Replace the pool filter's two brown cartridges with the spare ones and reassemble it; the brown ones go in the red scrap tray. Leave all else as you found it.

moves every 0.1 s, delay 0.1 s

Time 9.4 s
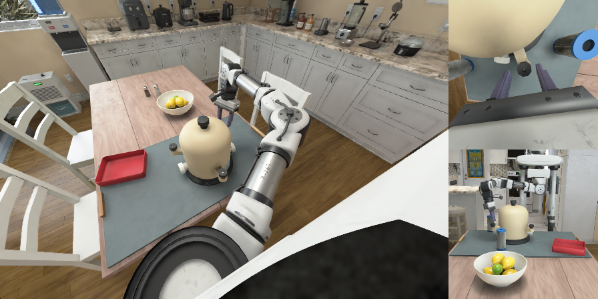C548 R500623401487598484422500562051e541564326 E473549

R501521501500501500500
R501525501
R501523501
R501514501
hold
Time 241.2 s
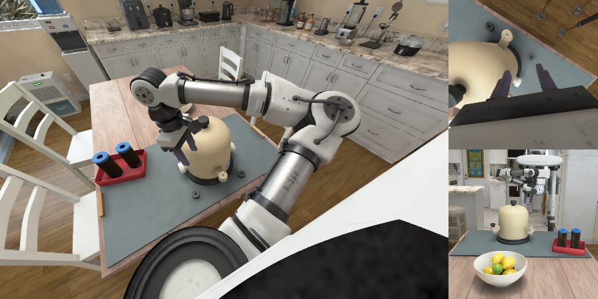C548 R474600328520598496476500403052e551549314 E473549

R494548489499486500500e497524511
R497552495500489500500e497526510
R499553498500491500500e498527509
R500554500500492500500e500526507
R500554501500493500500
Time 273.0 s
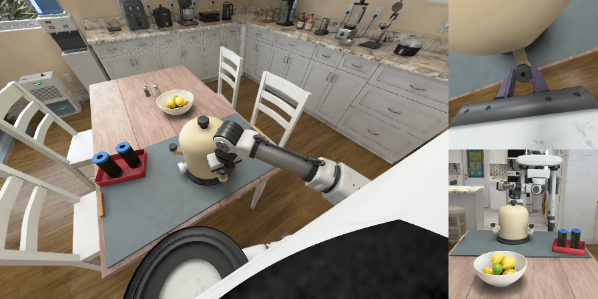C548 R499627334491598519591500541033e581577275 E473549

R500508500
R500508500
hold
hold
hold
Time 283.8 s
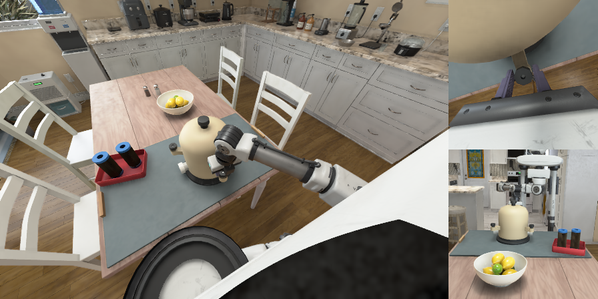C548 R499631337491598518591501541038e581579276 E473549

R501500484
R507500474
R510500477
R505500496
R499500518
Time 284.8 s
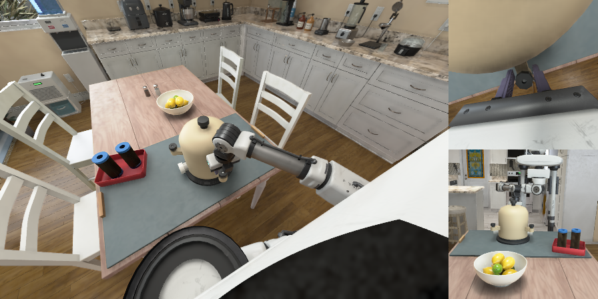C548 R498632336491598519591500541038e580579278 E473549

R509500478e507501474
R505500497
R499500517
R493500526
R492500524
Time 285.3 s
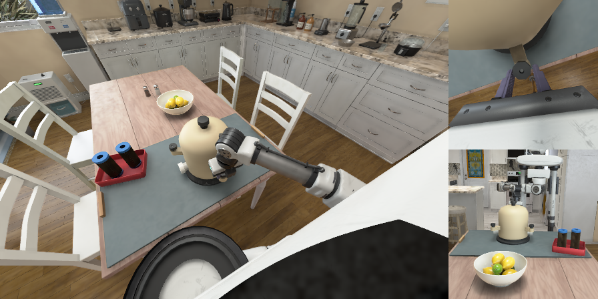C548 R500632334491598518591501541038e582579273 E473549

R498500507
R504500487
R504499485
hold
R500501500
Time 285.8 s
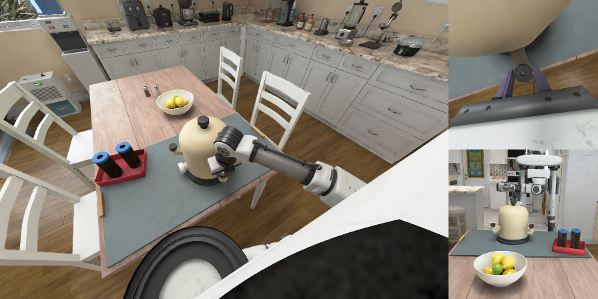C548 R500631334491598519591500541038e581579275 E473549

hold
R500500500500501500500
R500500500500505500500
R501500500500509500500
R500500500500511500500e500495503
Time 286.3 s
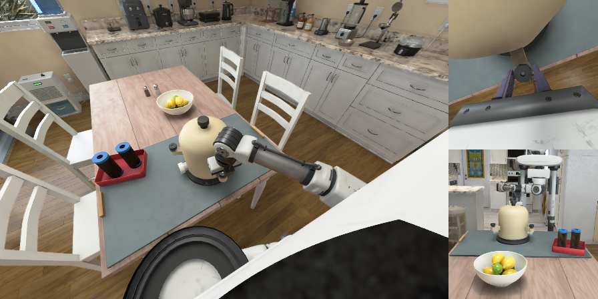C548 R500632334492598519593500536038e581579275 E473549

R500499500500511500500
R500500500500507500500
hold
hold
R500499500500500500492
hold
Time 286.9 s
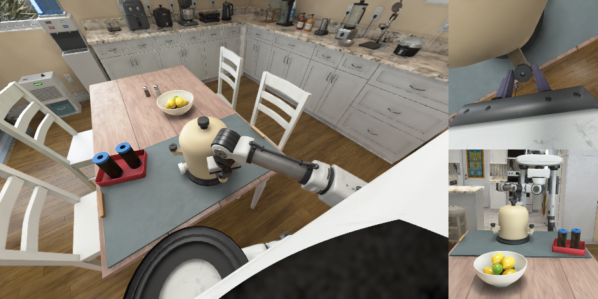C548 R500632334495598520597500524038e581579276 E473549

R500500500
hold
R501500500500501500500
R501500500500508500495
R501500500500514500500
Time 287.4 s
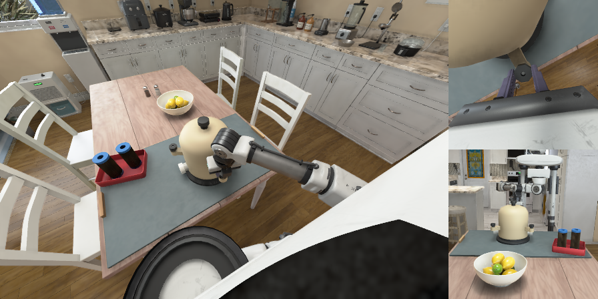C548 R500632334495598520597500523033e581579276 E473549

R501500500500511500500
R501500500500505500500
hold
hold
R501500500500502500519
hold
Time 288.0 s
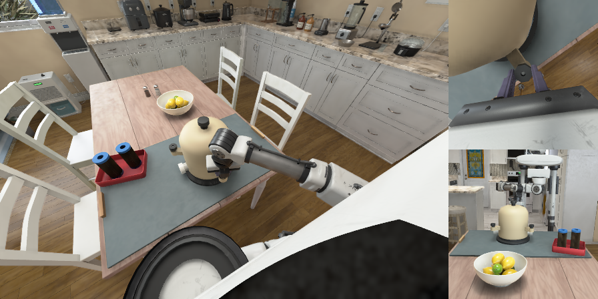C548 R500632334497598520599500511033e580578278 E473549

hold
hold
hold
hold
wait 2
R499489500
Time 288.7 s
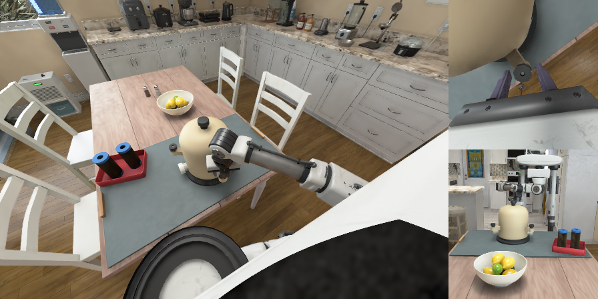C548 R500632334498598520600500510052e580578278 E473549

R499477500
R500465500e499480500
R501456500e499476499
R500452500e498476500
R499453500e497475501
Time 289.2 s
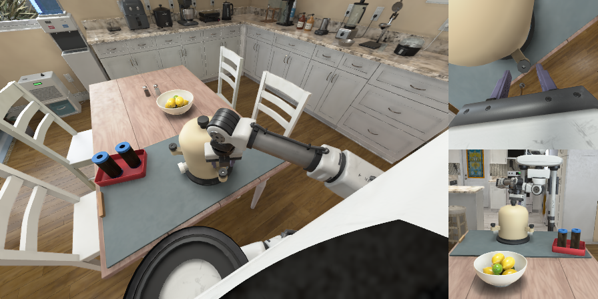C548 R500614334498598521600500510052e580570278 E473549

R499461500
R500471500
R500485500
hold
R500500500
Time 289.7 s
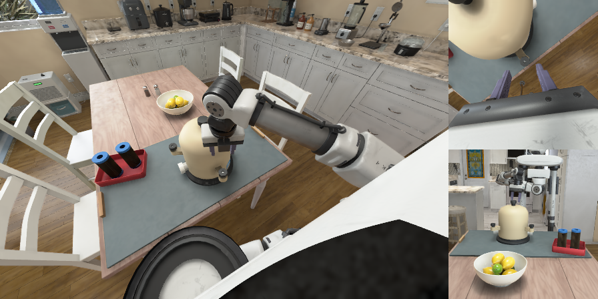C548 R500599334498598521600500510052e578561279 E473549

hold
hold
hold
hold
hold
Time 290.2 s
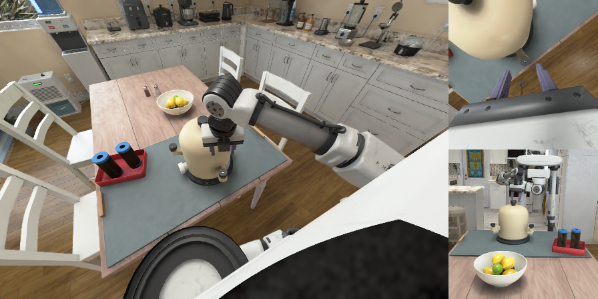C548 R500599334498598521600500510052e578561279 E473549

hold
hold
hold
hold
hold
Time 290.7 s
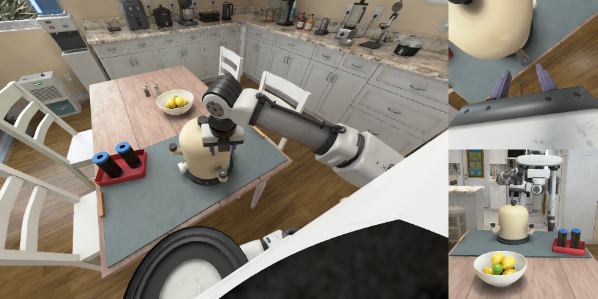C548 R500599334498598521600500510052e578561279 E473549

done
